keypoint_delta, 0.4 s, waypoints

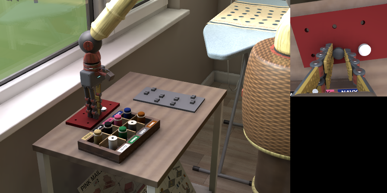R -193 768 1432, 1 100 0, 52 -1 86, 23. Camera 1541, 0 44 90, 100 1 0

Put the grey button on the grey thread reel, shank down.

R529441475502500503495501491
